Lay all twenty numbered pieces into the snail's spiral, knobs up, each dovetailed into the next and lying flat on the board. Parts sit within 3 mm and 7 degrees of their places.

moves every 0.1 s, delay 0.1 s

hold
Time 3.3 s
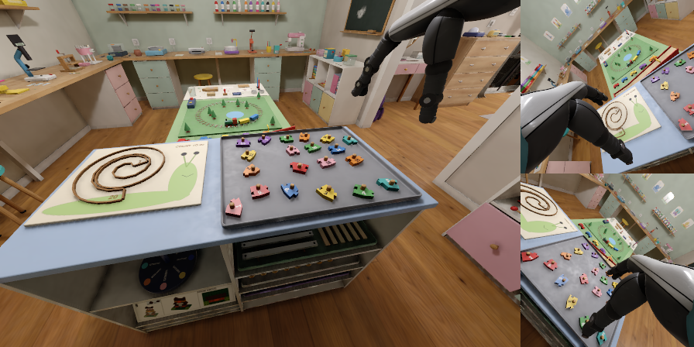C542 R548523317500600500465500594096t515488623i521606624m504606625e615518286 L452489302500600500535500406096t515512623i523394624m506394625e417483239 E480541

hold
Li501500500
Li502500500m501500500
Li502500500m502500500
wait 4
R501500500 L499501500i501502501
R506502498 L496508497500502500500t500495501i501509501m500506500
R513505495 L491517494500504500500t500489501i500514501m500512500
R521508492 L484528490500506500500t500489501i500512500m500512500
R528510490 L478537486500508500500t500487500i500510500m500512500
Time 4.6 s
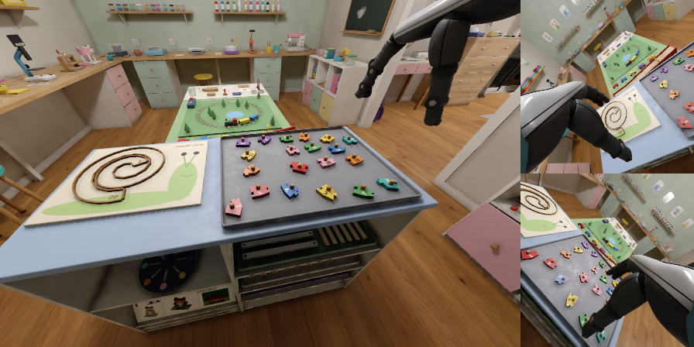C542 R552525316500600500465500594096t515488623i521606624m504606625e619521283 L450494300500600500531500405085t515504624i524406626m506402625e408486237 E480541

R535513487 L473546483500510500500t500488500i500511500m500512500
R541515485500500500500 L471551481499512500500t500488500i500512500m500512500e450536478
R545516484 L469554480499512500500t500488500i500511500m500512500e453539473
R547517483e519533461 L469555479499512500500t500489500i500512500m500512500e458542469
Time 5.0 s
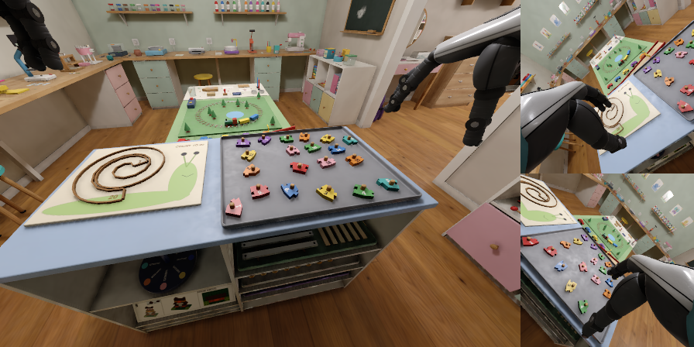C542 R565529311500600500465500594096t515488623i521606624m504606625e626530275 L440510294500600501519501402060t515492624i524418626m506415625e393497232 E480541

R547517483e516530455 L469556480499512499500t500490500i500512500m500512500e462544466
R547517484e512524451 L469555480499513499500t500491500i500506500m500512500
R542515485e509519449 L470552481500512500500t500490500i500505500m500505500
R537513487e505512453 L472549482500511500500t500501500i500502500m501500500
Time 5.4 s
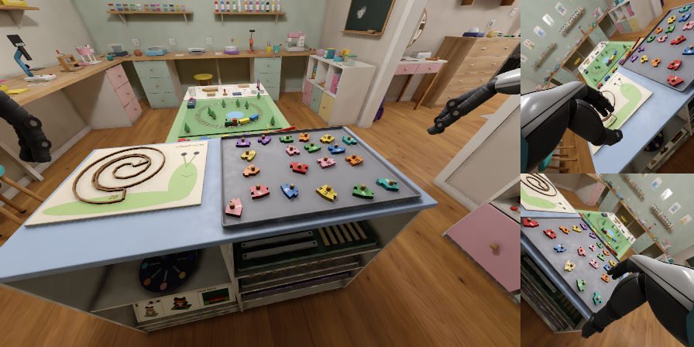C542 R584537304499600500465499594096t515488623i521606624m504606625e633543257 L427534286500600500501500400034t515479624i524431626m506430625e377515217 E480541

R531510489e502507460 L476542484499509500500t500493499i499507499m500504499
R525509491e500505467 L480535487499508500500t500498500i500501500m500503500
R518507494e499501476 L486525491500506500500t500494499i500503499m500503499
R513505496e499501482 L490517494500504500500t501485496i499506498m500507498
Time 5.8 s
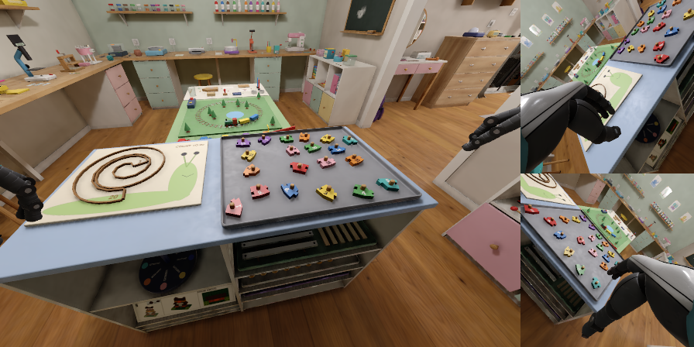C542 R599542299500600500465500594096t515488623i521606624m504606625e634547237 L416553279500600500486500401023t515473624i523436625m506434625e371530199 E480541

R507502498e499499492 L495508497t500499500i500499500m500499500
Lm500498501
L500500501t499507502
hold
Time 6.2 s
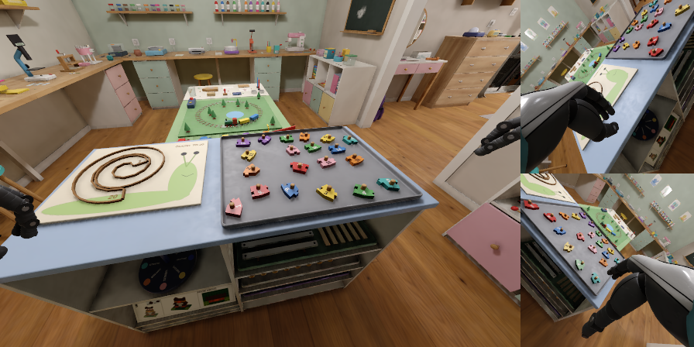C542 R601542298500600500465500594096t515488623i521606624m504606625e634547234 L415556277500600500484500401020t515470624i523435625m506435625e371531197 E480541

L500500500
R500499500e500496495 L500498500t500501500e501499499
R500494499e501484486 L500493499e501497500
R501487498501500500500e501472480 L501486498e501494501
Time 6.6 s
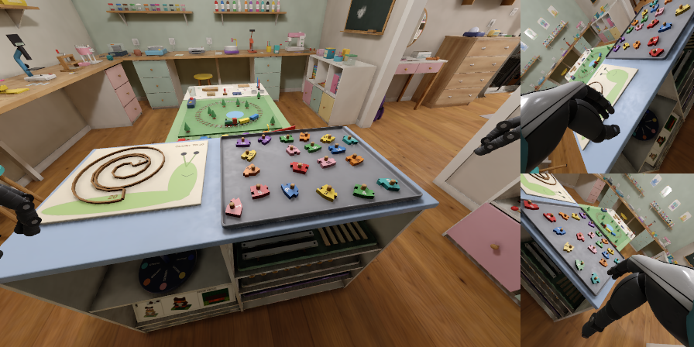C542 R601542298500600500465500594096t515488623i521606624m504606625e634547234 L415555278500600500484500401022t515472624i523435625m506434625e371531197 E480541

R501480498e502464478 L501480498501500500500e502489501
R501475499e502461483 L500475499e503486502
R500474499e503463488 L500473500e503484504
R500475499e503466491 L500474500e503484503
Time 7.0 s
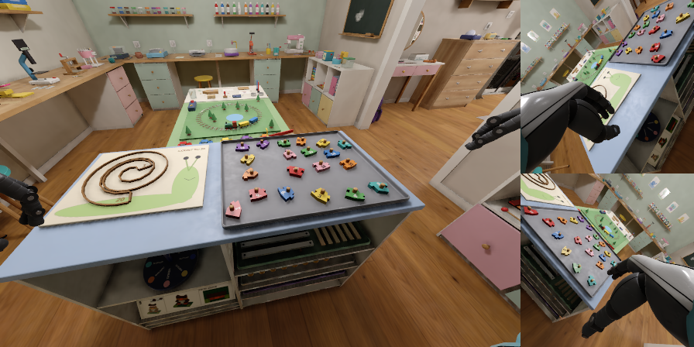C542 R600541303500600501465499594096t515488623i521606624m504606625e633539231 L413554282500600501484501401023t515472624i523435625m506434625e370535203 E480541

R500477500e503469492 L500477500e504483502
R500480500e503472493 L500480500500500501500e503484500
R500480500e503473494 L500481500e504484500
R500479500e503472494 L500479500e504484500
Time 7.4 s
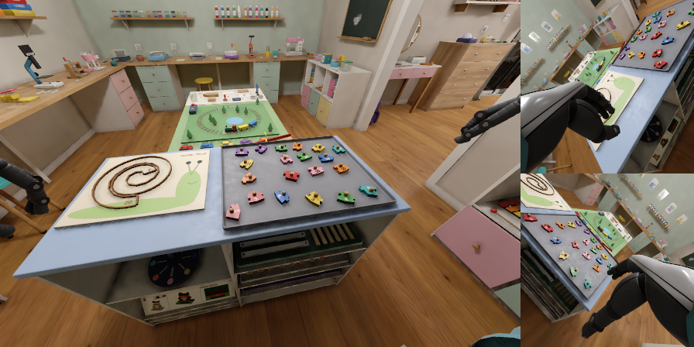C542 R598541307500600501465499594096t515488623i521606624m504606625e632535233 L411554287500600501483501401023t515472624i523435625m506434625e370537209 E480541

R500479500e503471494 L500479500e504483500
R500480501e503472495 L500480500e504483500
R500480501e503473496 L500481500e504484500
R500480501e503473496 L500480501e504485501
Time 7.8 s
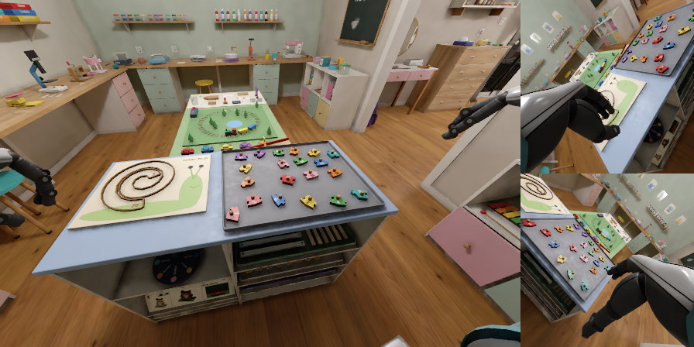C542 R596542311500600501465499594096t515488623i521606624m504606625e632534235 L410555291499600501484501401023t515472624i523435625m506434625e369540213 E480541

R500479501e503471495 L500480501e504484502
R500480500e502470495 L500480501e505485502
R499482501e502470495 L499482501e505486501
R499486501e502471494 L499487501499500500500e504489500
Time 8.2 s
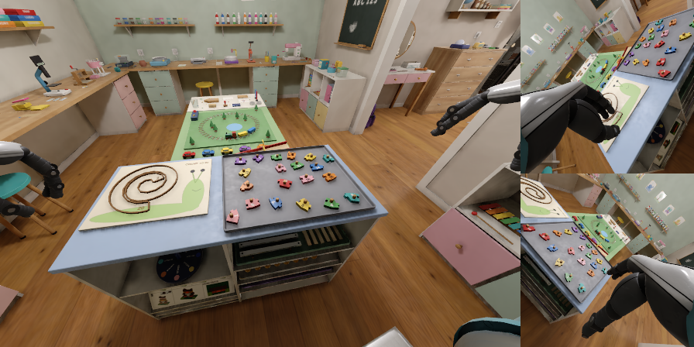C542 R594543317500600501465499594096t515488623i521606624m504606625e631530238 L408556296500600501484501401023t515472624i523435625m506434625e370543218 E480541

R499492501499500500500e500479495 L499494501e504496502
R500498501e499490497 L500499501e502502503
hold
hold
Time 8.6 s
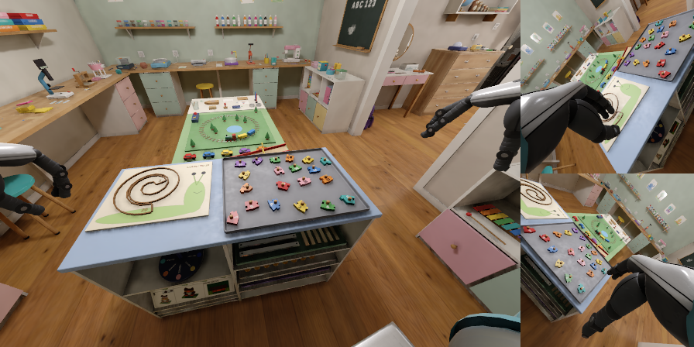C542 R594545318500600499465501594096t515488623i521606624m504606625e631528238 L407558298500600500484500401023t515472624i523435625m506434625e370546220 E480541

hold
hold
hold
B501501494
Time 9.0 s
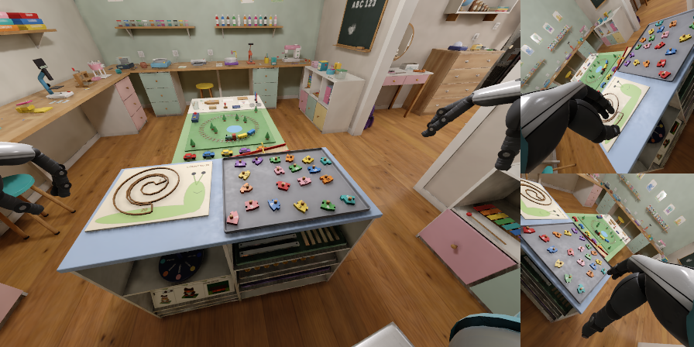C542 R594544318500600500465500594096t515488623i521606624m504606625e631528238 L407558298500600500484500401023t515472624i523435625m506434625e370546220 E480541

B503503482
B505505469
B506506458
B508507448
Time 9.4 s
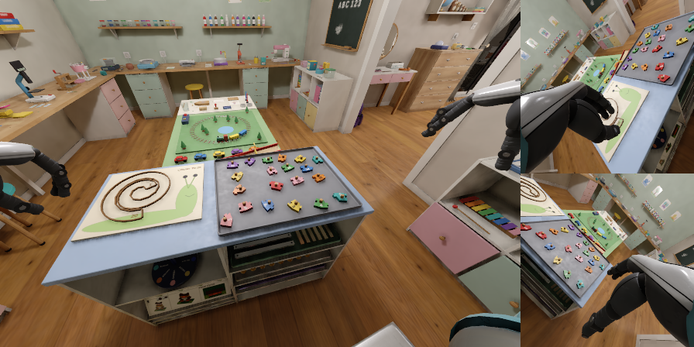C542 R594544318500600500465500594096t515488623i521606624m504606625e631528240 L407558298500600500484500401023t515472624i523435625m506434625e370546218 E480541

B509509439
B511510432
B512510428
B512510425
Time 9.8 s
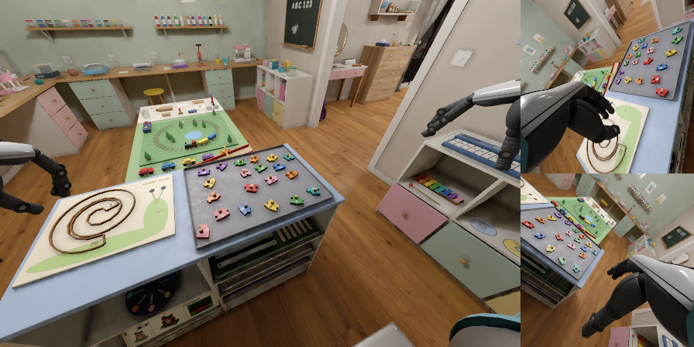C542 R594544318500600500465500594096t515488623i521606624m504606625e631528241 L407558298500600500484500401023t515472624i523435625m506434625e371546216 E480541

B512511424
B511511425
B511510429
B510509435
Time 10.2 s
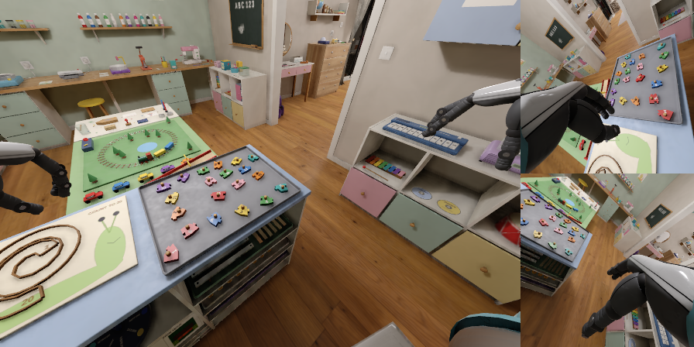C542 R594544318500600500465500594096t515488623i521606624m504606625e631528241 L407558298500600500484500401023t515472624i523435625m506434625e371546216 E480541

B509508443
B507507453
B506506463
B504504475
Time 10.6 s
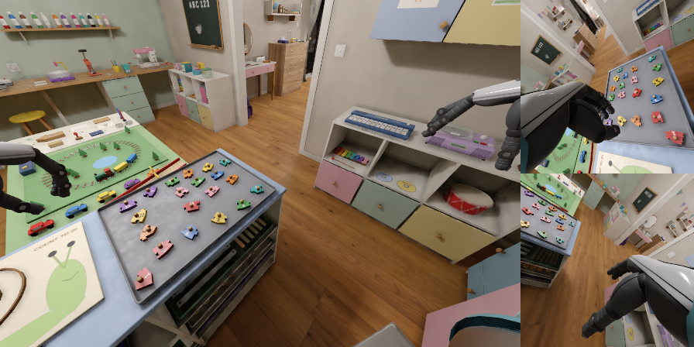C542 R594544318500600500465500594096t515488623i521606624m504606625e631528239 L407558298499600500484500401023t515472624i523435625m506434625e370546218 E480541

B502502487
hold
hold
hold
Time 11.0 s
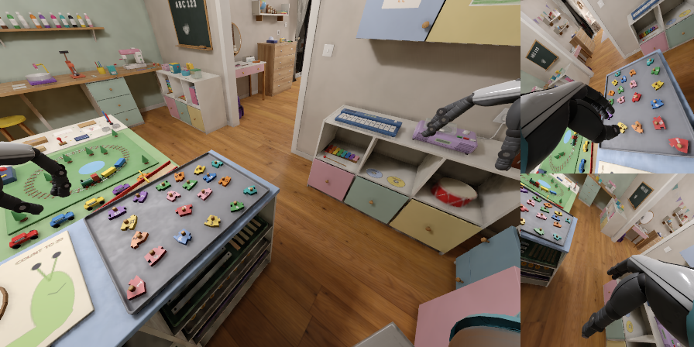C542 R594544318500600500465500594096t515488623i521606624m504606625e631528238 L407558298499600500484500401023t515472624i523435625m506434625e370546221 E480541

hold
hold
E503500
E520500
E549499
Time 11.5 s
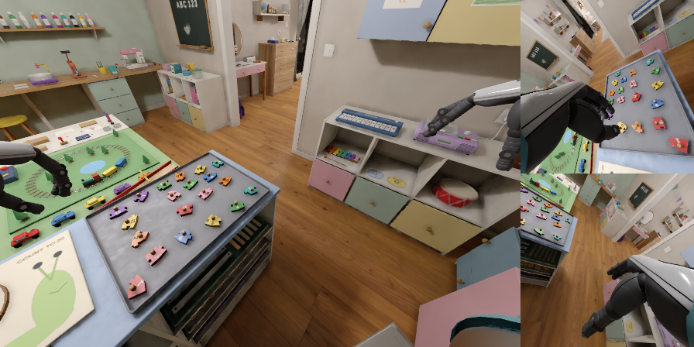C542 R596544316500600500467500594096t515488623i521606624m504606625e631528235 L409558300499600500482500402023t515472624i523435625m506434625e370546223 E481541

E584499
E612498
E628498
E627498
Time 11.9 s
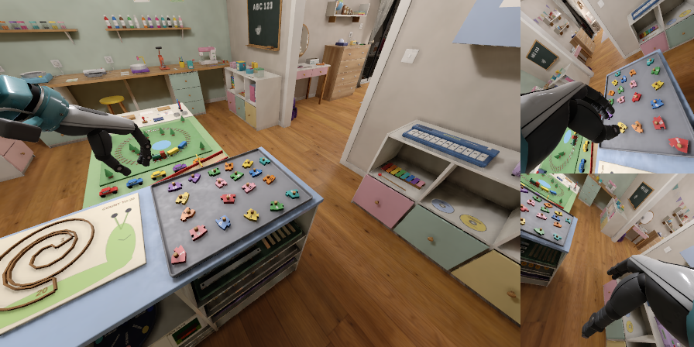C541 R623544269500600500508500600096t515488623i521606624m504606625e622528181 L446558330500600500443500418023t515472624i523435625m506434625e379546276 E505541

E611498
E581499
hold
hold
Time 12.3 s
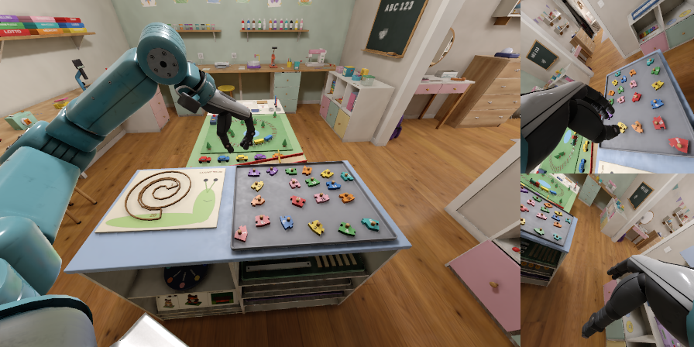C541 R630545220500600500545500589096t515488623i521606624m504606625e596528138 L488558343500600500416500445023t515472624i523435625m506434625e406546318 E527541

hold
hold
hold
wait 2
L499508495
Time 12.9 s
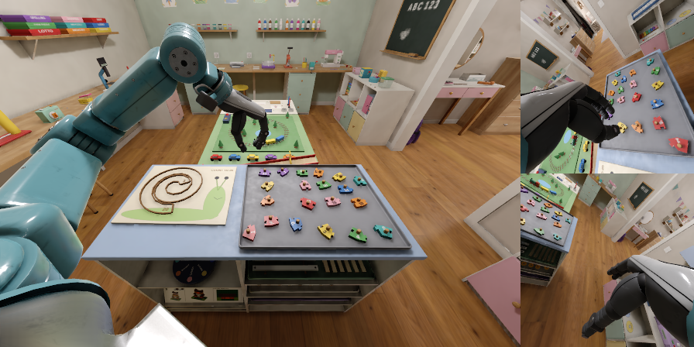C541 R629545214500600500549500587096t515488623i521606624m504606625e592528134 L493558343500600500414500449023t515472624i523435625m506434625e410546322 E529541

L498517490
L497531488
L497543489
L498554489
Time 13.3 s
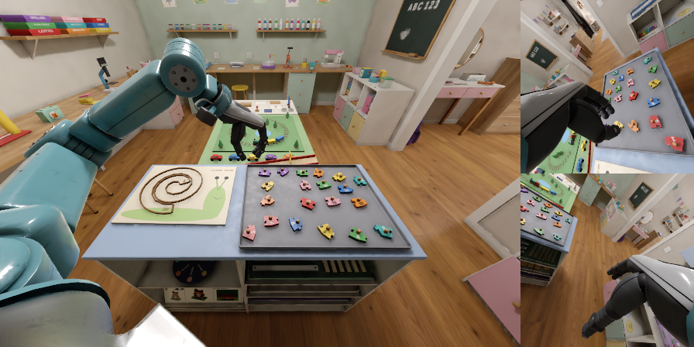C541 R629545214500600500549500587096t515488623i521606624m504606625e592528134 L492567340500600501414500449023t515472624i523435625m506434625e405550318 E529541

L498560488
L498564488
L497564488
L497560488
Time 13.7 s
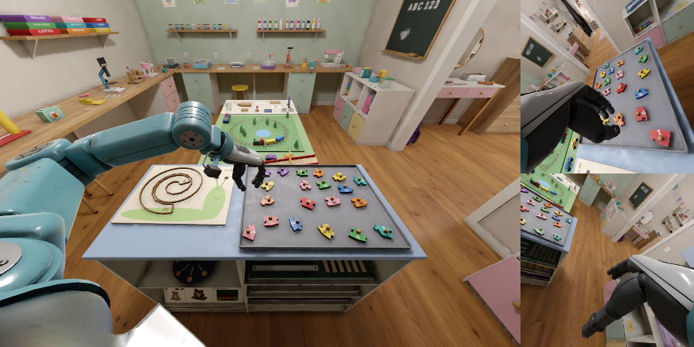C541 R629545214500600500549500587096t515488623i521606624m504606625e592528134 L492589335500600500414500449023t515472624i523435625m506434625e400555314 E529541

L497555487500501500500
L497545486
L497533485
L497519484
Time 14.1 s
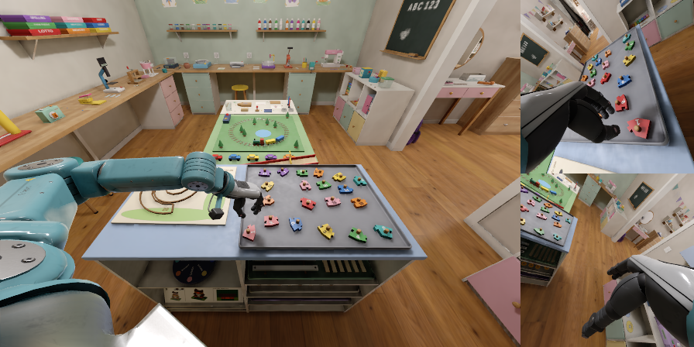C541 R629545214500600500549500587096t515488623i521606624m504606625e592528134 L490612330499600500414500449023t515472624i523435625m506434625e397561310 E529541

L497509484
L498503490
hold
L499500500499500500500
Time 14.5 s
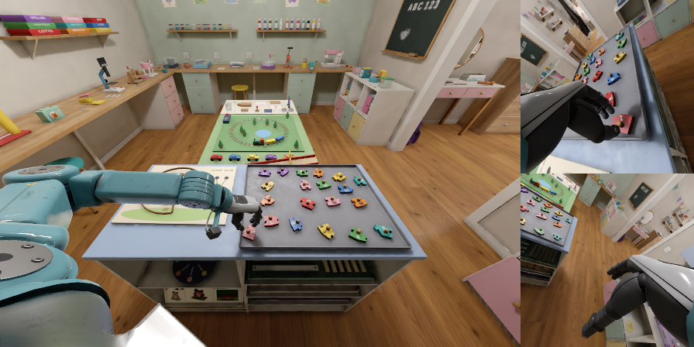C541 R629545214500600500549500587096t515488623i521606624m504606625e592528134 L489617324500600500414500449023t515472624i523435625m506434625e396563308 E529541

hold
L500499500
hold
L501505499t500496500i500504500m500505500
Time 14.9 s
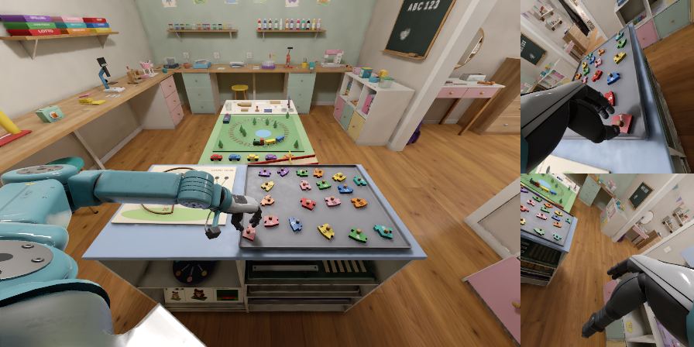C541 R629545214500600500549500587096t515488623i521606624m504606625e592528134 L489617324500600500414500449023t515472624i523435625m506434625e396562308 E529541

L500514499e501502500
L500518499t500496500i500505500m500505500
L500515500t500496500i500505500m500505500
L500511500i500505500m500505500
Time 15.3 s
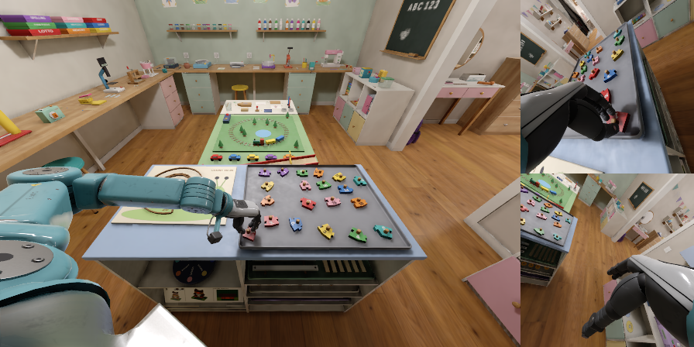C541 R629545214500600500549500587096t515488623i521606624m504606625e592528134 L489623324500600499414499449013t515468624i524440625m506440625e396564308 E529541

Lt500496500i500505500m500505500
Lt500496500i500505500m500505500
Lt500496500i500505500m500505500
Lt500499499i500501499m500501499
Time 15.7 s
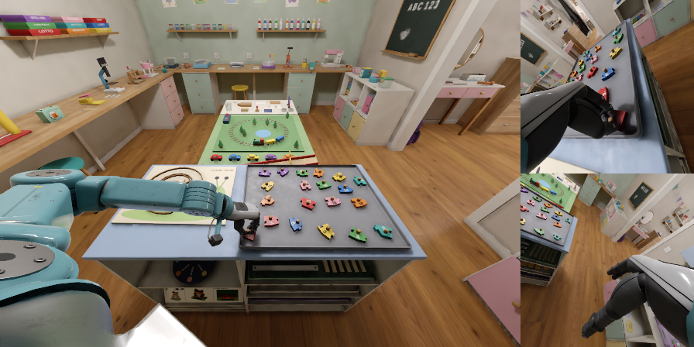C541 R629545214500600500549500587096t515488623i521606624m504606625e592528134 L489624324500600500414500450006t515465625i524444626m506445626e396565308 E529541

Lt500495498i499502498m500502498
Lt501493497
L500499500t501493498i499503499
L500491500
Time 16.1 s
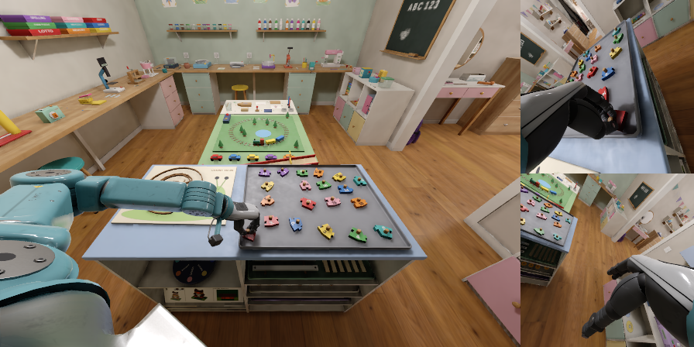C541 R629545214500600500549500587096t515488623i521606624m504606625e592528134 L489625324500600500414499450004t515464624i524444625m506445625e396565307 E529541

L498481502t500495499m500503499
L489475510500497500500
L478475519500493501500
L466483530500488502500
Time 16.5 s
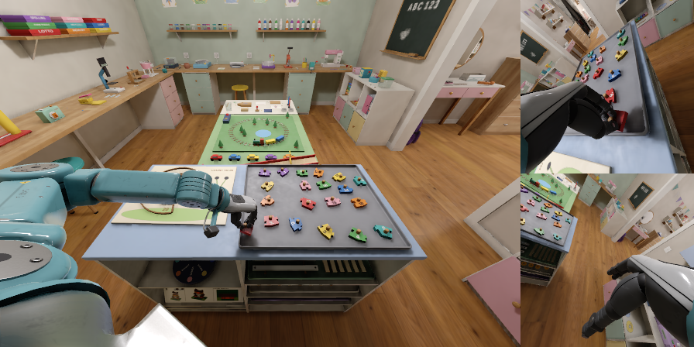C541 R629545214500600500549500587096t515488623i521606624m504606625e592528134 L486617327499600500415499447004t515464624i524445625m507445625e394561307 E529541

L457492537499485502500
L451498542499484502500
L449500543500484502500
L450500543500484502500
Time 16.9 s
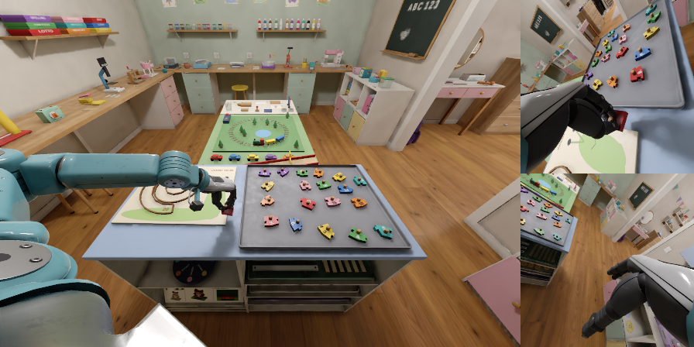C541 R629545214500600500549500587096t515488623i521606624m504606625e592528134 L468614342497600498428496431004t515464624i523445625m507445625e386550301 E529541

L450500542499483502500
L450500542499483502500
L450500543500483502500
L450500543500484502500
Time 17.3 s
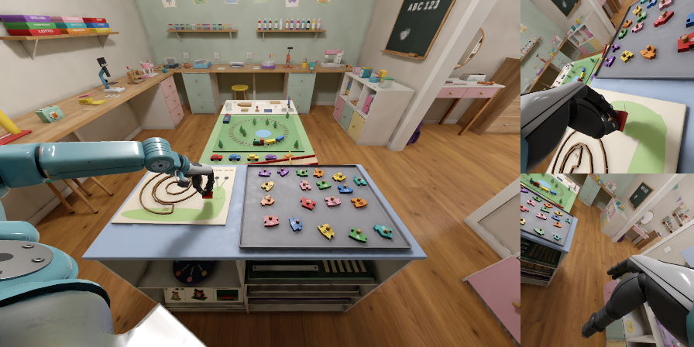C541 R629545214500600500549500587096t515488623i521606624m504606625e592528134 L447614360495600496447494416004t515464624i523445625m507445625e383543297 E529541

L450500543499484502500
L451500541499484502500
L454500539499485502500
L461503533499487502500
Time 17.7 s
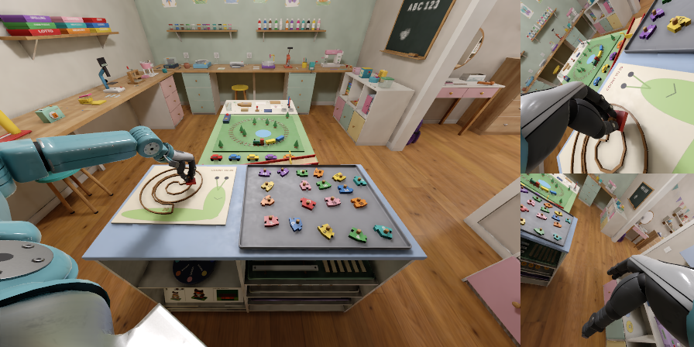C541 R629545214500600500549500587096t515488623i521606624m504606625e592528134 L424614379494600493470491405004t515464624i523445625m507445625e384545299 E529541

L469508526499489502500
L481512517499493502500
L490513509499497502500
L497508504
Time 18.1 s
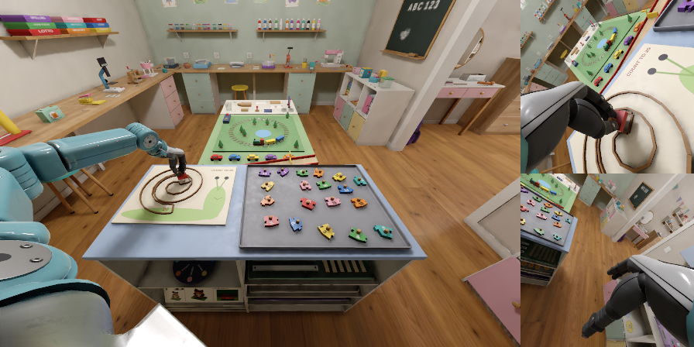C541 R629545214500600500549500587096t515488623i521606624m504606625e592528134 L415618386493599489481488403004t515464624i523445625m507445625e387550302 E529541

hold
hold
L500500500
hold
L500502500
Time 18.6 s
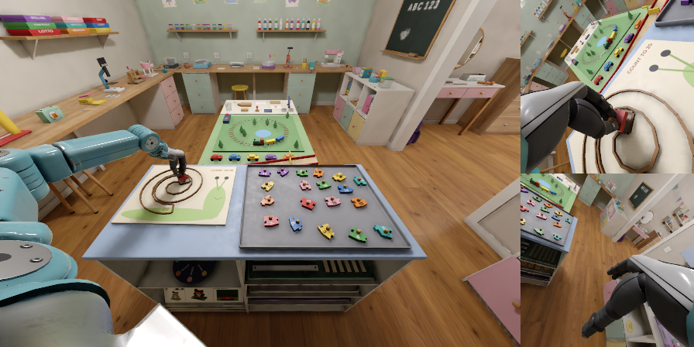C541 R629545214500600500549500587096t515488623i521606624m504606625e592528134 L415619387493599490481488403004t515464624i523445625m507445625e388551303 E529541

L501505500500500499500
L502506500
L501506500
L500504500
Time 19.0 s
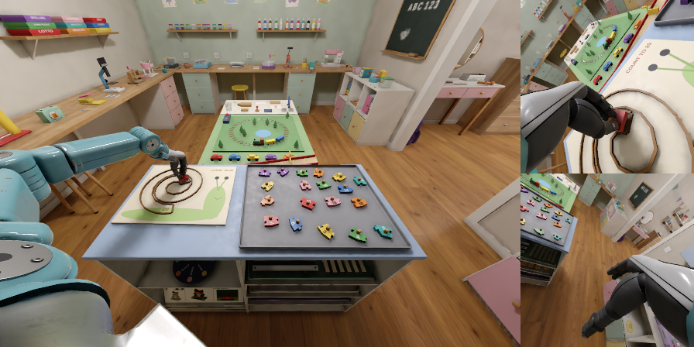C541 R629545214500600500549500587096t515488623i521606624m504606625e592528134 L415621387493599490481489403004t515464624i523445625m507445625e388552303 E529541

L500504499
L500503500
L501502501501500499500
L501501501503500498500
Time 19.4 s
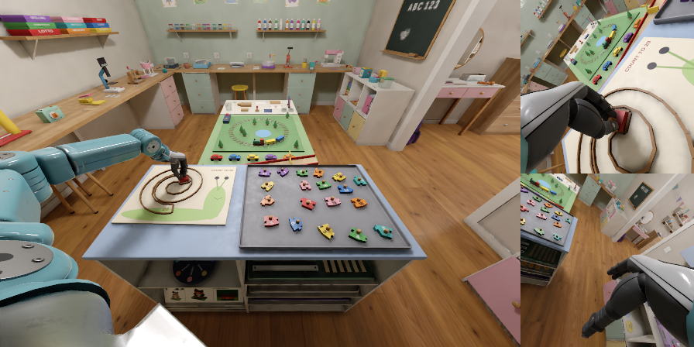C541 R629545214500600500549500587096t515488623i521606624m504606625e592528134 L415622387494599490481489403004t515464624i523445625m507445625e388552303 E529541

L500501499504500497500
L499501499504500496500
L499503498505500496500
L499504498505500497500
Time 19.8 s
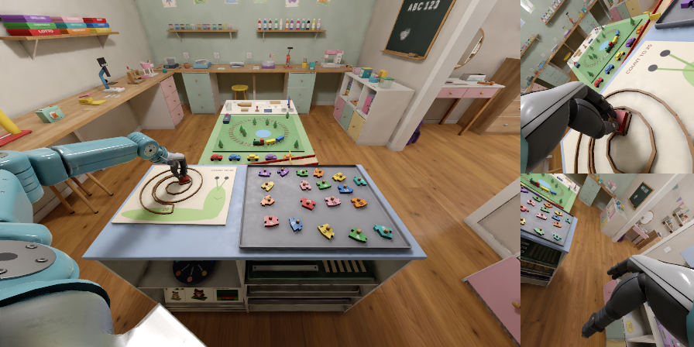C541 R629545214500600500549500587096t515488623i521606624m504606625e592528134 L415623387499600496480496402004t515465624i523445625m507446625e386550301 E529541

L499505498503500498500
L500504499
hold
hold
L500501499t500497499i500501500m500501500
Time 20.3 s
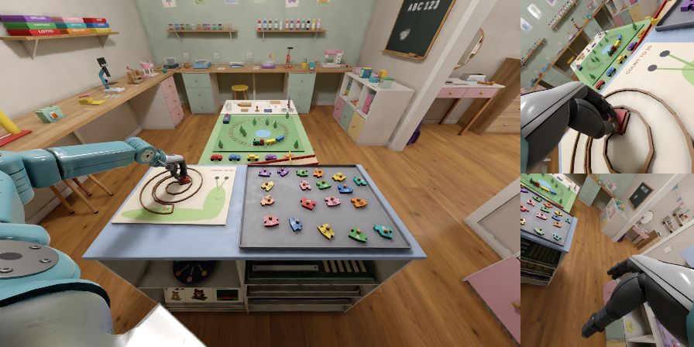C541 R629545214500600500549500587096t515488623i521606624m504606625e592528134 L415624386501600499480499402004t515465624i523445625m507446625e385549300 E529541

L500500499t500501500i500501500m500501500
Li500499500m500499500
L499499500t500502500i500498500m500498500
L499498500t500502500i500497500m500497500
L500496500t500503500i500497500m500497500
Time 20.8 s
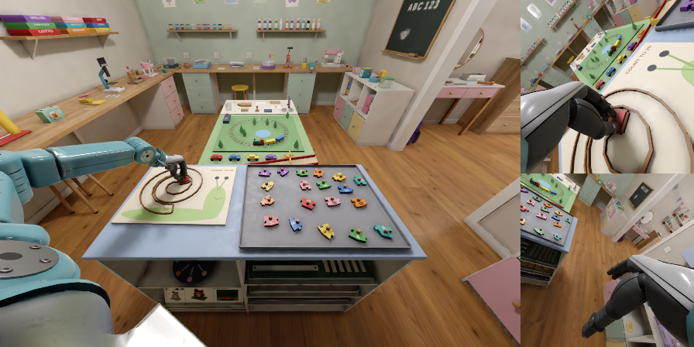C541 R629545214500600500549500587096t515488623i521606624m504606625e592528134 L415623386500600499480499402009t515467624i524443625m507443625e385549300 E529541

L501491500t500507500i500492500m500491500
L503486500t500505500
L513482496500499500500
L527482491500497500500
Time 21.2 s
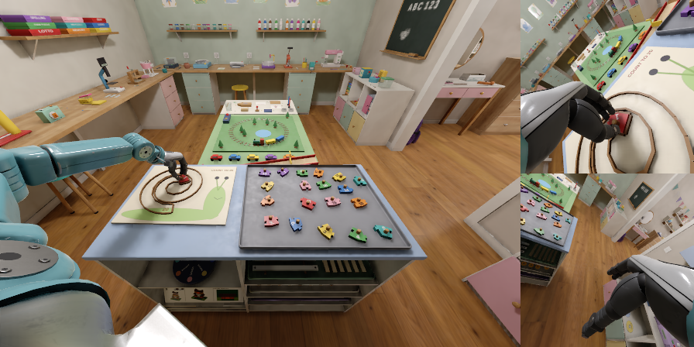C541 R629545214500600500549500587096t515488623i521606624m504606625e592528134 L417618386500600499481499402022t515472624i524435625m507435625e385547299 E529541

L543488487500495500500i500499500
L554495484500494500500
L560500481500493500500e512515513
L561500481500493500500
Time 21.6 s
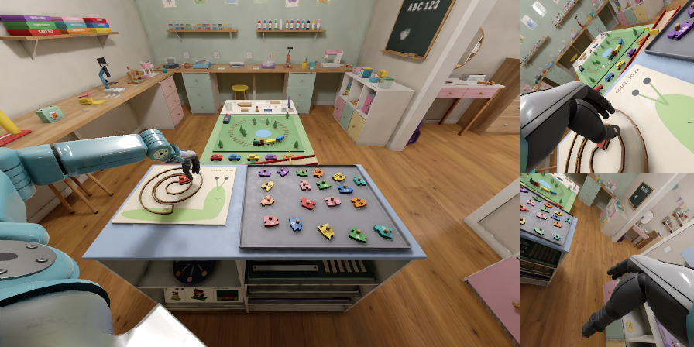C541 R629545214500600500549500587096t515488623i521606624m504606625e592528134 L438615379500600499489499401023t515473624i524434625m507434625e387550302 E529541

L562500481500493500500
L562501480500492500500
L562500480500492500500
L562500481500493500500e542528524
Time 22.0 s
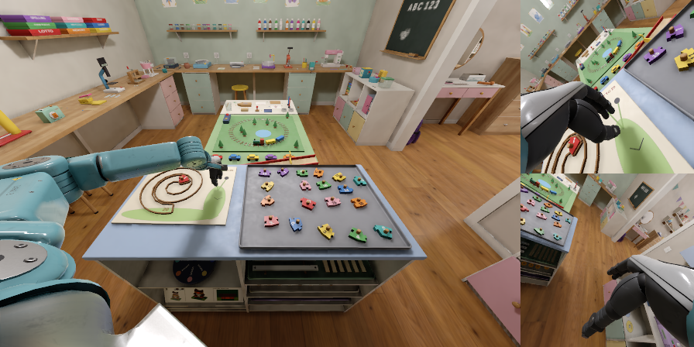C541 R629545214500600500549500587096t515488623i521606624m504606625e592528134 L463615371500600500500500400023t515473624i524434625m507434625e399562311 E529541

L562500481500493500500e548526524
L562500481500493500500e553524521
L560501480500493500500e556522517
L556500481500494500500e556517513
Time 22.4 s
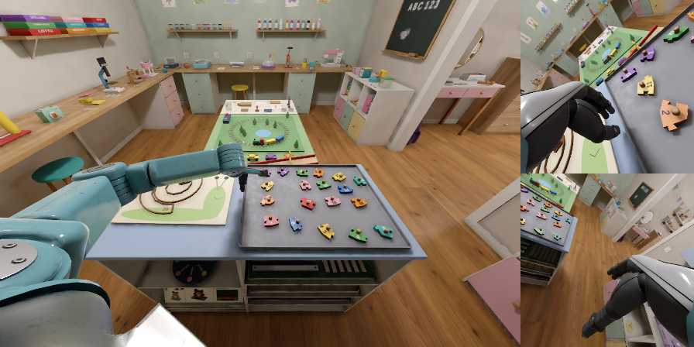C541 R629545214500600500549500587096t515488623i521606624m504606625e592528134 L486615364501600500509500400023t515473624i524434625m507434625e414569318 E529541

L549501484500495501500
L540502488500495500500
L527506491500497500500
L515509495
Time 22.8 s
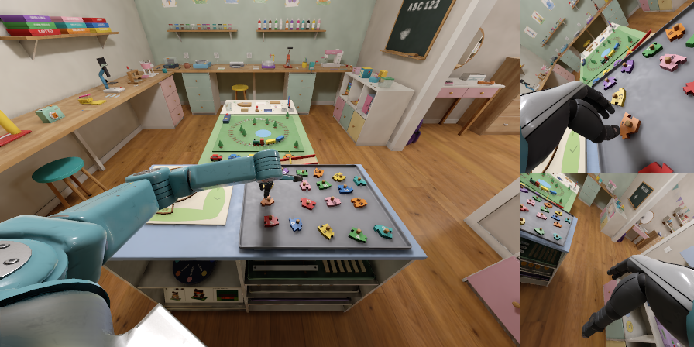C541 R629545214500600500549500587096t515488623i521606624m504606625e592528134 L505616358500600500517500401023t515473624i524434625m507434625e435576322 E529541

L506507498500499500500
hold
L500500500500500500500
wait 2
L500508500t500495500i500505500m500505500
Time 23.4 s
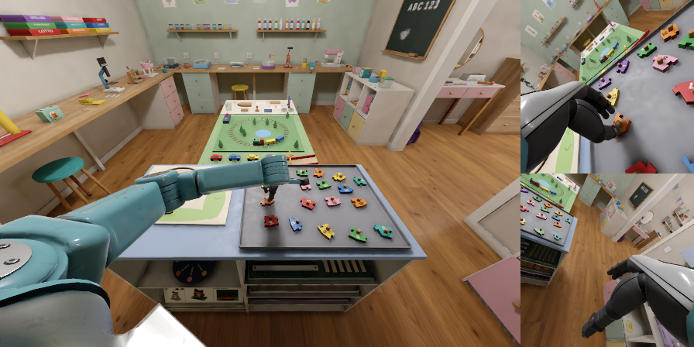C541 R629545214500600500549500587096t515488623i521606624m504606625e592528134 L508618357500600500518500402023t515473624i524434625m507434625e440577321 E529541

L500516500
L500518500t500495500i500505500m500505500
L500514500t500496500i500505500m500506500
Lt500496500i500505500m500505500
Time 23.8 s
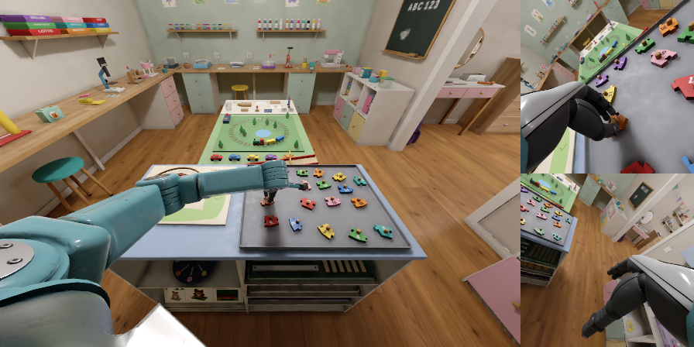C541 R629545214500600500549500587096t515488623i521606624m504606625e592528134 L508623357500600500518500402013t515468624i524440625m507440625e439580320 E529541

L500503500t500496500i500506500m500506500
Lt500496500i500506500m500506500
Lt500501500m500501500
Lt500495499i499502499m500501499
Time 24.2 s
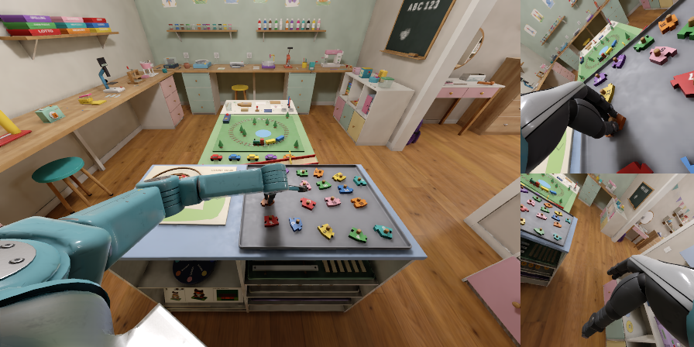C541 R629545214500600500549500587096t515488623i521606624m504606625e592528134 L507624357500600500518500402005t515465625i524444626m507445626e439580320 E529541

Lt501492497i499502498m499502498
hold
L500496500t501491498i499504499m500504499
L500487500i499505499
